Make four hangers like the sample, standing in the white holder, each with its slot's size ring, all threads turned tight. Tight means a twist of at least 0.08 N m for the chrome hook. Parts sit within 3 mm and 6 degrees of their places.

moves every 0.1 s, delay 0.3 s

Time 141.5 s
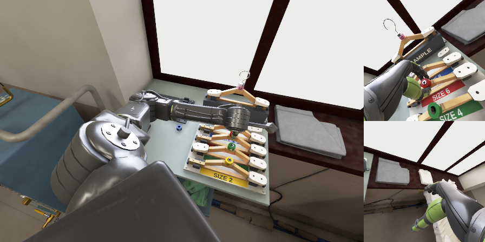C548 R630561287500600499581501558096t515488623i521606624m504606625r487607622l472604602e613545204 L555634352505600500467502406023t515473624i524436626m506434625r490457556l478458551e469591347 E554548

L497478500500499500500m500497500r501504505l501503506
L487480506500496500500r500502505l500501503e493488506
L474488513500492501500r500499503l500500502
L460499520500488501500r500499503l500500502
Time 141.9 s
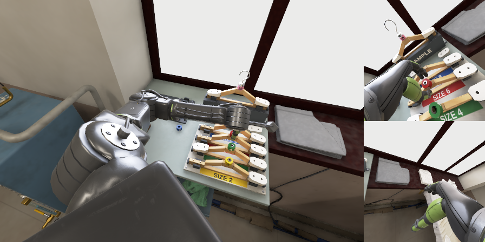C548 R630561287500600499581501558096t515488623i521606624m504606625r487607622l472604602e613545204 L555631352505600500467502406041t515481624i524425626m507425625r490458560l478459555e469589348 E554548

L450509525499486501500r500500502
L446516527499485501500r500500502
L447520527500484501500r500500501l501500501
L448523527500484502500
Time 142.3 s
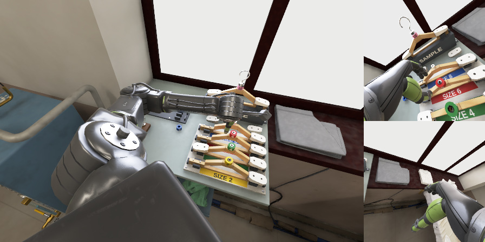C548 R630561287500600499581501558096t515488623i521606624m504606625r487607622l472604602e613545204 L541628359504600501481501402042t515482624i524425626m507425625r490459564l478460558e456583349 E554548

L450525526500485502500r500501501l501501501
L453526524500486501500
L457525521499487501500
L465522517499490501500
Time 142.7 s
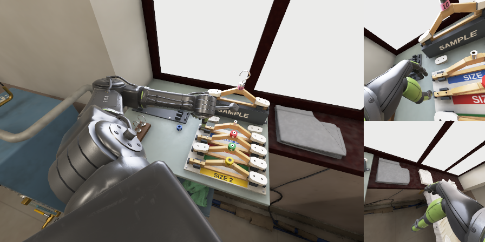C548 R630561287500600499581501558096t515488623i521606624m504606625r487607622l472604602e613545204 L519638372502600500505500400042t515482624i524425626m507425625r490459566l479460559e441575347 E554548

L473520512500492500500
L483516507500495500500
L491511503500497501500e502500501
L497505500e503501501
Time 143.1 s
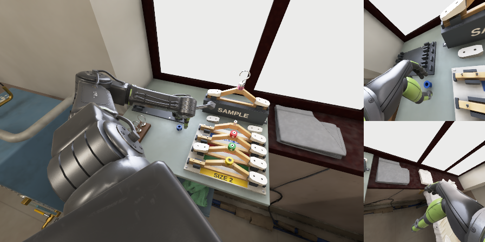C548 R630561287500600499581501558096t515488623i521606624m504606625r487607622l472604602e613545204 L501649381501600499522499402042t515482624i524425626m507425625r490460566l479461560e436571346 E554548

hold
hold
L500498499
hold
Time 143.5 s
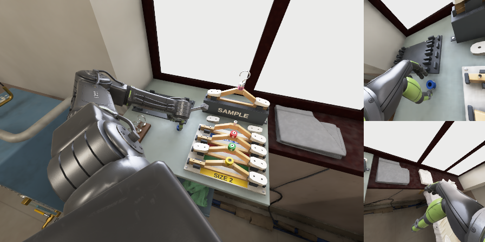C548 R630561287500600499581501558096t515488623i521606624m504606625r487607622l472604602e613546203 L498654383500600499526499403042t515482624i524425626m507425625r490460566l479461560e436571346 E554548

hold
L501498499
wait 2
L500498499
hold
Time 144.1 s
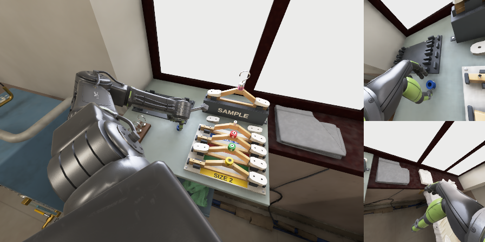C548 R630561287500600499581501558096t515488623i521606624m504606625r487607622l472604602e613546204 L498654383500600499526499403042t515482624i524425626m507425625r490460566l479461560e436571346 E554548

hold
L500506498
L500514498
L499514499
L499510499
L500505498
hold
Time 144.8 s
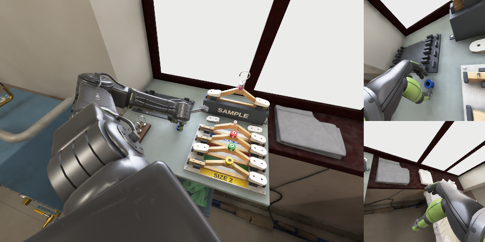C548 R630561287500600499581501558096t515488623i521606624m504606625r487607622l472604602e613546204 L498658383500600499526499403042t515482624i524425626m507425625r490460566l479461560e437574345 E554548

hold
L499499499t500494500i500506500m500506500
L499500499t500488500i500513500m500512500
Lt500488500m500511500
Lt501495499i499503499m500502499r500500499
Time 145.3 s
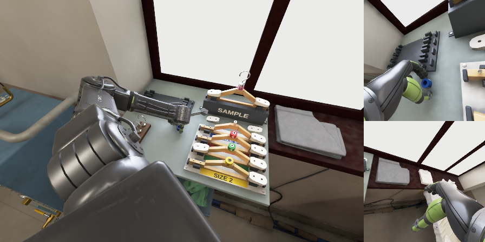C548 R630561287500600499581501558096t515488623i521606624m504606625r487607622l472604602e613546204 L498660383500600499526499403042t515482624i524425626m507426625r490460566l479461560e438575345 E554548

L500499499t502483495i498508497m499507497r500500498l500500498
Lt504471489i498515495m499513494r500500497l500500497
Lt504466485i497520493m499517493r500500497l501500497
Lr500500497l501499497
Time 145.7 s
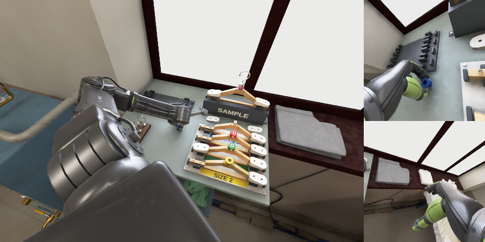C548 R630561287500600499581501558096t515488623i521606624m504606625r487607622l472604602e613546204 L498660383500600499526499403022t515472624i524434625m507435625r490460566l479461560e438575345 E554548

Lt504468486i497520493r500500497
Lt504471488i498519494m500514494r500500497l500500498
L500497499t503476491i498515495m500511495r500500497l500500498
L502488498500501499500t502481494i498512497m500509497l500500498
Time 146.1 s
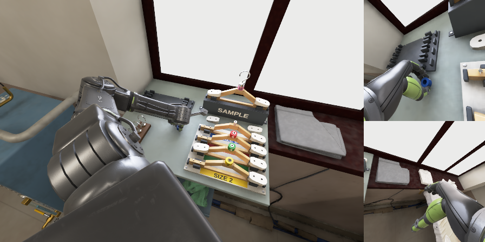C548 R630561287500600499581501558096t515488623i521606624m504606625r487607622l472604602e613546204 L498661383500600499526499403018t515469623i523435625m506437624r490460562l479461556e438575345 E554548

L508477497501502499500t502485495i498510497m499507497r500499497l500499498
L522469494501506497500t501487496i499509497m500506498l500499498
L538466489501511495500t501489497i499508498m500505498
L549466487502514494500t501490497i499507498r499499499l500499499
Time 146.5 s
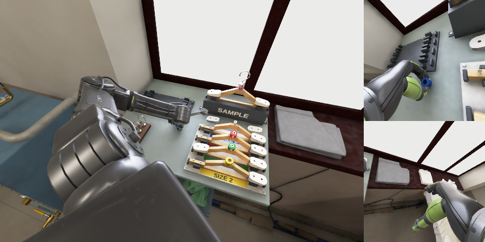C548 R630561287500600499581501558096t515488623i521606624m504606625r487607622l472604602e613546203 L499657383501600499525499403019t514470624i524435626m506437625r490460559l479460553e437573345 E554548

L555466486502516493500m500504499
L557467485501517492500t502491498m500503499r500498499l500499499
L557469485501517491500i499506498
L556473485500517491500
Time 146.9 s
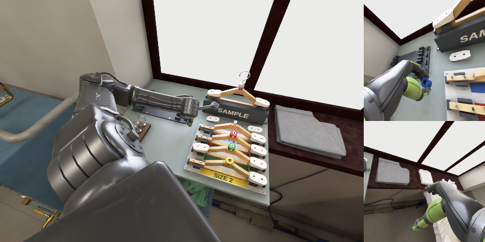C548 R630561287500600499581501558096t515488623i521606624m504606625r487607622l472604602e613546204 L517643379508600501508500400019t514471624i524436625m506437625r490459557l478459551e441575347 E554548

L553477486500516492500t501491498e528511505
L546482488500513493500r499499500
L538488490499511495500
L526496492499508496500i499505499
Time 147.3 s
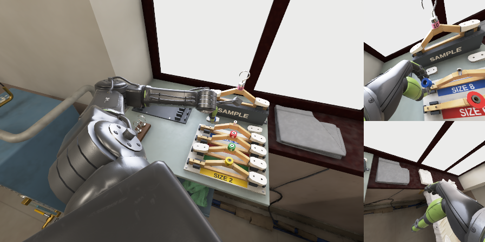C548 R630561287500600499581501558096t515488623i521606624m504606625r487607622l472604602e613546204 L542631372520598497482501402020t514471624i524436625m506437625r490457556l478458551e452581349 E554548

L515501495500504497500
Lt501492498
L501500498
hold
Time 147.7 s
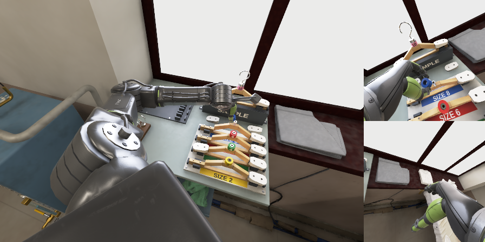C548 R630561287500600499581501558096t515488623i521606624m504606625r487607622l472604602e613545204 L557627368526596493468502405020t514471624i524436625m506437625r490457556l478458551e459584349 E554548

hold
hold
hold
hold
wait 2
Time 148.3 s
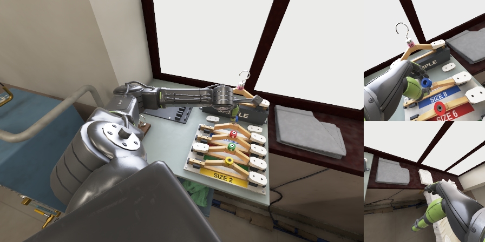C548 R630561287500600499581501558096t515488623i521606624m504606625r487607622l472604602e613545204 L558628368527596493468502405020t514471624i524436625m506437625r490457556l478458551e459584349 E554548

L500500499499501500500
L501502499
L502502499499500500500t502493498m500502499
L503502498499500500500
L504502497500500501500
L504503497502500506500
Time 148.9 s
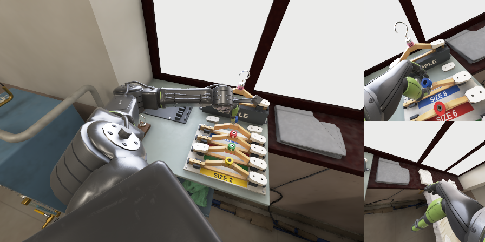C548 R630561287500600499581501558096t515488623i521606624m504606625r487607622l472604602e613546204 L558629368527596491467501406020t514471624i524436625m506437625r490457556l478458551e460585349 E554548

L503503498504500512500
L502502498505500513500
L502503497504500511500
L501504498503500509500
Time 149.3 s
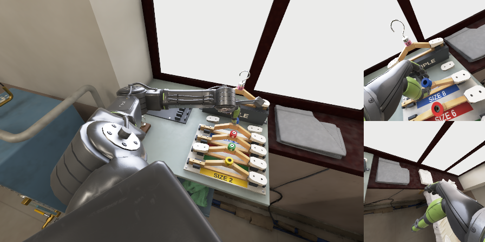C548 R630561287500600499581501558096t515488623i521606624m504606625r487607622l472604602e613545204 L560631368521598493467500406020t515471624i524435626m506437625r490457556l478458551e465586349 E554548

L501504498502500506500
L501504498502500505500
L500503499502500504500
L500501499
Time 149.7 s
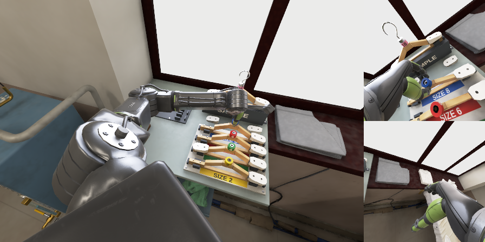C548 R630561287500600499581501558096t515488623i521606624m504606625r487607622l472604602e613545204 L560633368505600498467500406020t515471624i524435626m506437625r490457556l478458551e472588349 E554548

hold
hold
Lt500494499m500501500
Lt500497500i499502500
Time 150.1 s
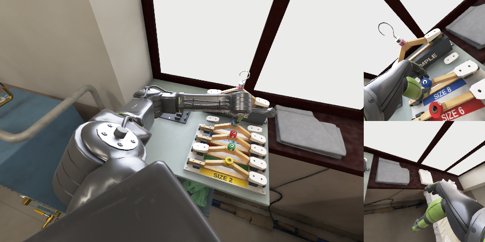C548 R630561287500600499581501558096t515488623i521606624m504606625r487607622l472604602e613545204 L560634368501600500467500406020t515471624i524435626m506437625r490457556l478458551e474588348 E554548

Lt500501500i500499500m500499500
Lt501502500i500497500m500497500
L499497499t501504500i500495500m500495500
L500494499t500513500i500487500m500487500r500501502l500501501
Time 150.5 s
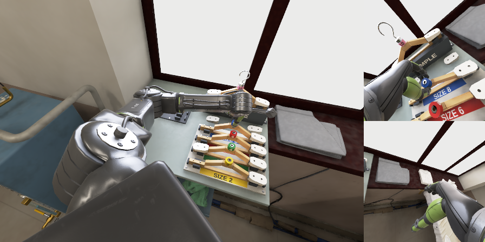C548 R630561287500600499581501558096t515488623i521606624m504606625r487607622l472604602e613546204 L560634368501600500467500406022t514472624i524435626m506436625r490457556l478458551e474588348 E554548

L501486499t500511500r500502506l501502506
L504479499500501500500m500492500r500501504l500501504
L518482500501504500500i500498499r501503504l500501503
L534491501502508499500r500502504l500500502e528497499
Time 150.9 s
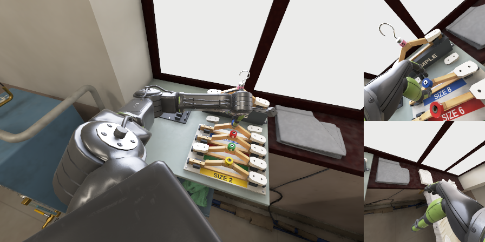C548 R630561287500600499581501558096t515488623i521606624m504606625r487607622l472604602e613545204 L560632368501600500467500406044t515482624i524423626m507425625r490458559l478460553e474587349 E554548

L547502503503511499500r500501505
L554511504503512499500l501500502
L548517503503511499500
L536518502503509498500l500500502
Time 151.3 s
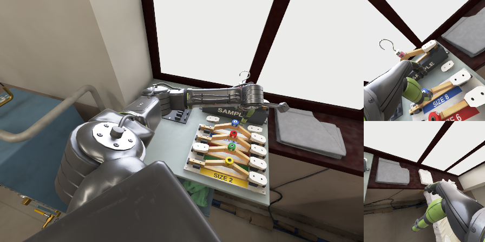C548 R630561287500600499581501558096t515488623i521606624m504606625r487607622l472604602e613546204 L574628369502600502457502410048t515485624i524421625m507422625r490460564l478460557e485586348 E554548

L521517501502506498500
L509513500l500500501
L502507500
L500502499l501501501
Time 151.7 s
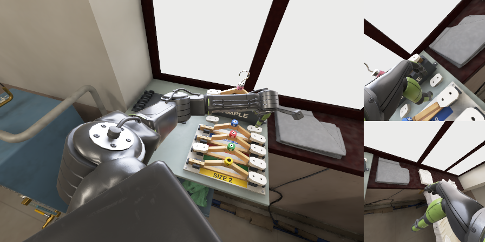C548 R630561287500600499581501558096t515488623i521606624m504606625r487607622l472604602e612546204 L590636370503600504445506417048t515485624i524421625m507422625r490460566l478460559e497589343 E554548

hold
hold
hold
Lt500503501i499496502m499504499
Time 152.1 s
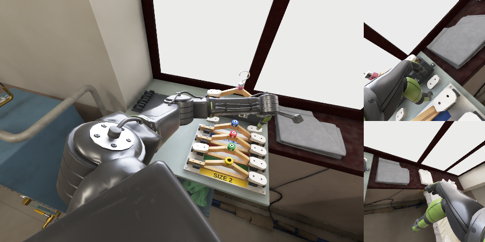C548 R630561287500600499581501558096t515488623i521606624m504606625r487607622l472604602e613546204 L591638370504600505445506417048t515485624i524421625m507422625r490460566l479461560e498590342 E554548

Lt500511501i496487502m498520488
Lt500520500i495479500m499532468
Lt500522498i494479497m501526459
Lt500516498i494487497m501513468
Lm501501484
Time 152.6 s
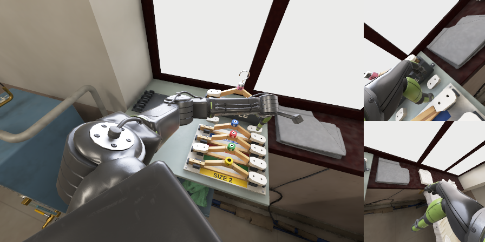C548 R630561287500600499581501558096t515488623i521606624m504606625r487607622l472604602e613546204 L591638370504600505445506417055t515496625i521407627m505444610r490460566l479461560e498590343 E554548

Lt500503499m500501492
hold
L499496499t500490501i500505501m500501497
L499485499t500483501i500512501
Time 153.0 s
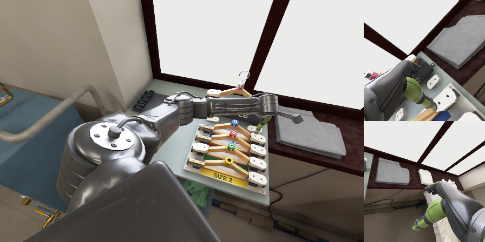C548 R630561287500600499581501558096t515488623i521606624m504606625r487607622l472604602e613546204 L591638370504600505445506417072t515512623i515395624m506456577r490460566l479461560e498590343 E554548

L499473499t500484501i500512501
L500465499t500487500i500509499e502485507
L500464500i500509499
L501473502t500493500i500511500
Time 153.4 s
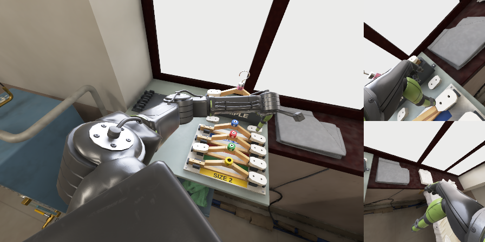C548 R630561287500600499581501558096t515488623i521606624m504606625r487607622l472604602e613546204 L591633370504600505445506417050t515497624i515407626m506457574r490460566l479461560e498588344 E554548

L502488505t500494500i500506500
L504512507i500505500
L505533509i500504500
L504546508t501488499i501515499m500500498r500500498l500499498
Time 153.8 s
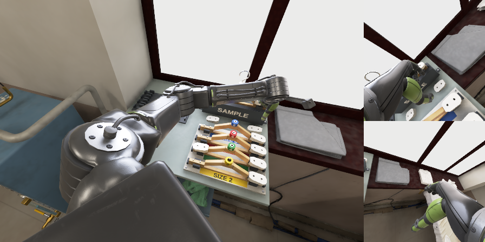C548 R630561287500600499581501558096t515488623i521606624m504606625r487607622l472604602e613545204 L592622372504600505445506417035t515487624i515419625m506457574r490460566l479461560e499583346 E554548

L503548508t500496500i500505500m500500499r500500499l500500499
L502543505t500502500i500497500m500500501r500500501l500500501
L501534503r500500501l500500501
L501522502m500500501e508504493
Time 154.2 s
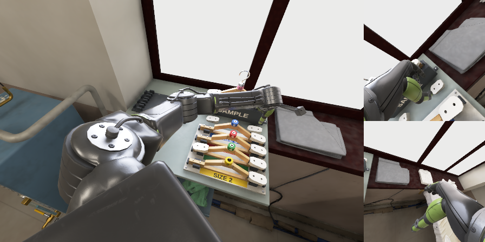C548 R630561287500600499581501558096t515488623i521606624m504606625r487607622l472604602e613545204 L594640376504600504445506417021t515479624i516429625m506457573r490460565l479461559e502589341 E554548

L500514500
L500505500
L499502499
hold
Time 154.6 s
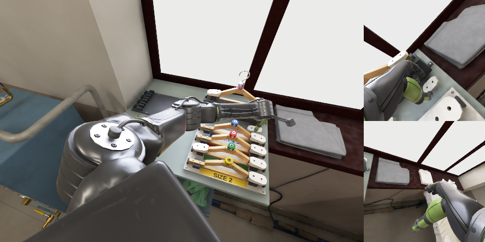C548 R630561287500600499581501558096t515488623i521606624m504606625r487607622l472604602e613545204 L595652377504600505445506417030t515484624i515422625m506457574r490460566l479461560e504592338 E554548

L499498499
hold
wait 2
L499498500
hold
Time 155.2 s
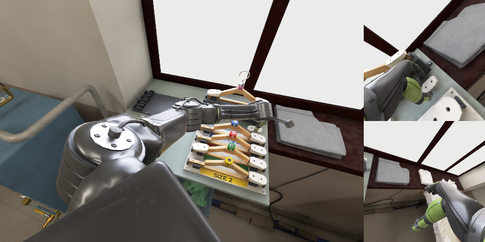C548 R630561287500600499581501558096t515488623i521606624m504606625r487607622l472604602e613545204 L595652377504600505445506417030t515484624i515422625m506457574r490460566l479461560e504592338 E554548

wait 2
L500507500
L500515501
L500516500
L500511500501501500500
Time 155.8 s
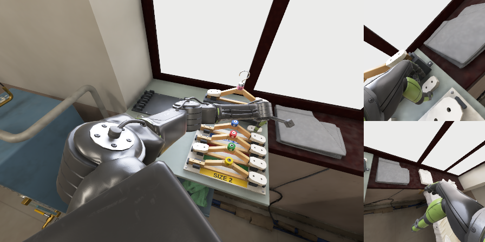C548 R630561287500600499581501558096t515488623i521606624m504606625r487607622l472604602e613545204 L595653378504600505445506417030t515484624i515422625m506457574r490460566l479461560e505592338 E554548

L499506500
hold
hold
hold
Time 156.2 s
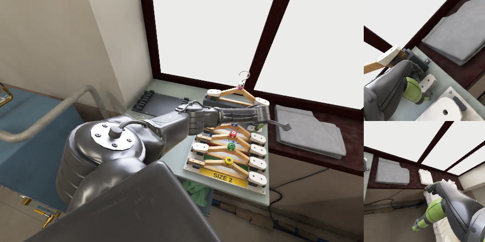C548 R630561287500600499581501558096t515488623i521606624m504606625r487607622l472604602e612545204 L595659378504600505444506417030t515484624i515422625m506457574r490460566l479461560e506594335 E554548

L499499499t500494500i500510500
L499500499
Li500505500
Lt500496500i500503500
L499499499t500494499i500507498
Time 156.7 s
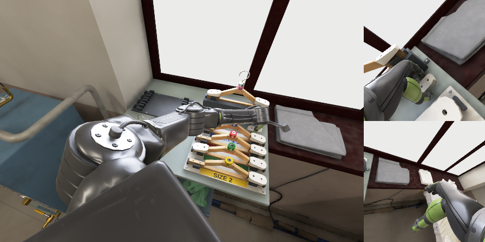C548 R630561287500600499581501558096t515488623i521606624m504606625r487607622l472604602e613545204 L595660378504600505444507417025t515482624i515427625m506457574r490460566l479461560e507594335 E554548

Lt502478495i503523493m500500497r500500497l500500498
Lt504465487i506536485l501500497
Lt504464486i506535485m500500497r500500497
Lt503465487i505533486m500500497r500500497l501499497
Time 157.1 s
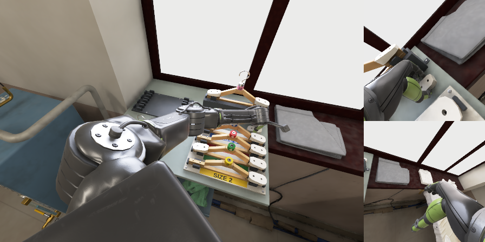C548 R630561287500600499581501558096t515488623i521606624m504606625r487607622l472604602e613545204 L595660378504600505444507417019t515478624i515432625m506457573r490460566l478461559e507594335 E554548

Lt503469489i505530488m500500497r500500497
Lt502473491i503527490m500500497r500500497l500500498
Lt503478494i500523492m500500497r500500497l500500498
L499499498t504481495i501521494m500500497l500500498
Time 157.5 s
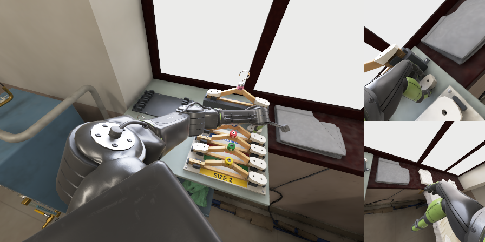C548 R630561287500600499581501558096t515488623i521606624m504606625r487607622l472604602e613545204 L595660378504600505444507417017t514476624i518432625m506457569r490460561l479460555e507594335 E554548

Lt504483496i503517495m500500497r500499497l500499498
L499500499t503486497i503515497m500500497l500499498
Lt502488498i502513497m500499498
Lr500499499l500499499
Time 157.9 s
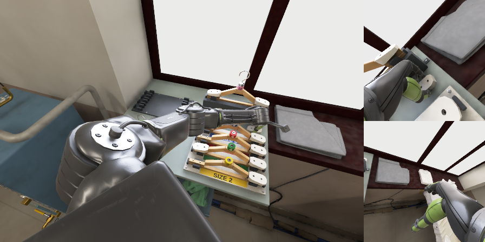C548 R630561287500600499581501558096t515488623i521606624m504606625r487607622l472604602e613545204 L595660378504600505444507417018t515477624i515432625m506457565r490460558l479460553e507594335 E554548

Lt501486497i501514496m500499499
L498492499t501488497i502512497r500498499
L497477499t501489498
L490461503500499500500i502510498
L477450507t501490498r499499500e473484523
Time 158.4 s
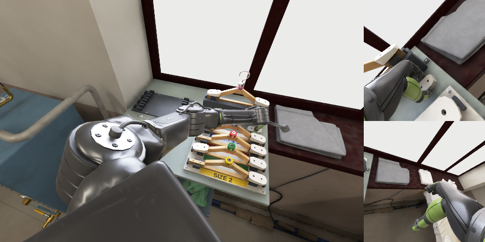C548 R630561287500600499581501558096t515488623i521606624m504606625r487607622l472604602e613545204 L595659378504600505444506417019t515478624i515432625m506455563r490458556l478458551e506594336 E554548

L464449509500498500500e462482525
L453454510500497500500i501509498
L446462507499497500500
L441468501499497500500
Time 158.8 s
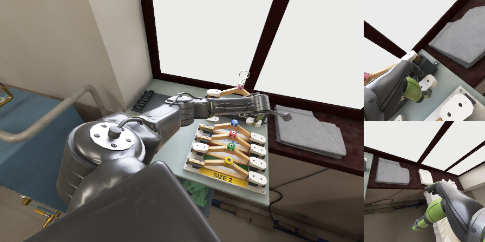C548 R630561287500600499581501558096t515488623i521606624m504606625r487607622l472604602e612545204 L586640381504600506446507416020t515478624i515432625m506455563r490457556l478458551e494588345 E554548

L440474493500496500500
L438481485500495501500e444481505
L440490477499496501500e446478501
L442498468499496501500
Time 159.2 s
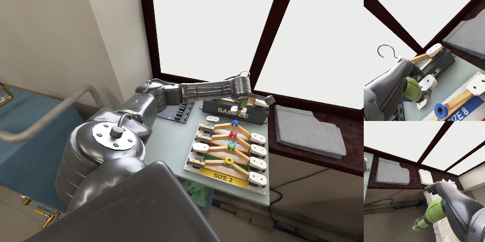C548 R630561287500600499581501558096t515488623i521606624m504606625r487607622l472604602e613546203 L561626382504600506450507413020t515478624i515432625m506455563r490457556l478458551e470582351 E554548

L449509464499496500500
L459522464499497500500
L472530471499498501500
L484533482
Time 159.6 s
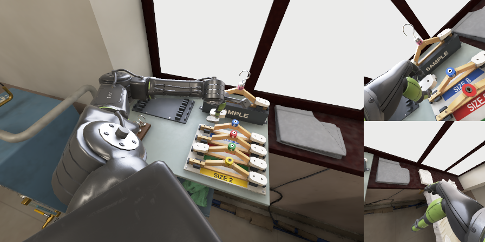C548 R630561287500600499581501558096t515488623i521606624m504606625r487607622l472604602e613545204 L537625370504600506456507410020t515478624i515432625m506455563r490457556l478458551e447573350 E554548

L493529491
L498521496
L499512498
hold
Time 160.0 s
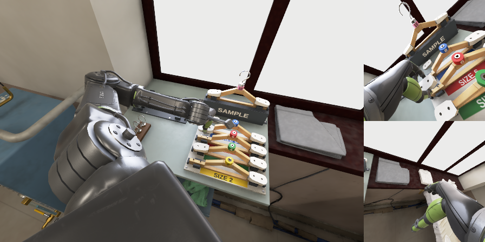C548 R630561287500600499581501558096t515488623i521606624m504606625r487607622l472604602e613545204 L528639362503600505458506410020t515478624i515432625m506455563r490457556l478458551e442574348 E554548

hold
L500498499
hold
hold
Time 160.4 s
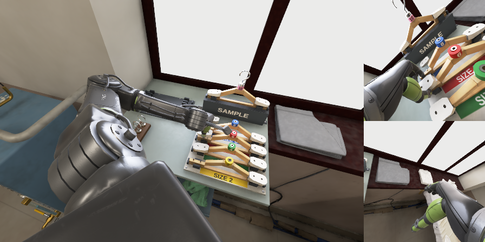C548 R630561287500600499581501558096t515488623i521606624m504606625r487607622l472604602e613546204 L528642362503600505458506410020t515478624i515432625m506455563r490457556l478458551e442575347 E554548

hold
L501498499
hold
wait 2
L500503499500499500500
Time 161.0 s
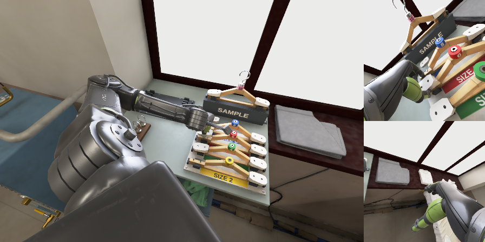C548 R630561287500600499581501558096t515488623i521606624m504606625r487607622l472604602e613545204 L528642362502600505458506410020t515478624i515432625m506455563r490457556l478458551e442575347 E554548

L500507499
L500508498
L500507499
L499507499
L499507498
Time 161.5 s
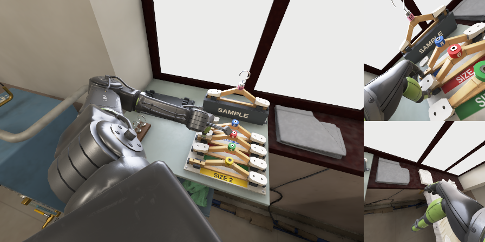C548 R630561287500600499581501558096t515488623i521606624m504606625r487607622l472604602e613545204 L529645362502600505459506409020t515478624i515432625m506455563r490457556l478458551e443577347 E554548

L500505498
L500503499501500499500
Lt502491498
hold
